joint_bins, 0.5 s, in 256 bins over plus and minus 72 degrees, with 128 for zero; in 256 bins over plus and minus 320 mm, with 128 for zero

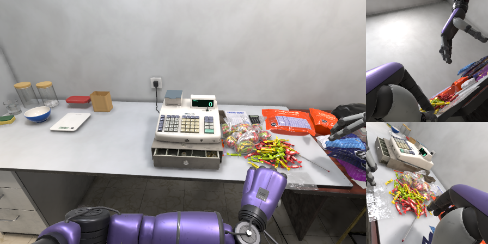R joints 53 62 -27 74 99 -74 -47, 831 -678 162, 12 13 -98, 70 70 17, 168, tips 26 -19 216, 37 182 218, 7 183 219, -22 184 213, -49 181 180. L joints 56 -2 -93 83 -47 -58 99, 759 -346 25, 72 -42 -56, -48 28 -83, 0, tips 26 -67 218, 29 -92 220, 11 -76 114, -17 -71 102, -37 -71 93. Torso joints 363. Camera 158 6 681, 85 6 -52, 7 -100 0

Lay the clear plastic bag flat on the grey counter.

128 128 128 128 128 128 128 255 128 128 128 128 128 128 128 128 128 128 128 128 128 128 128 136 129 132 137 150 128 113 0 128 128 128 128 128 128 128 127 127 128 127 127 128 127 127 128
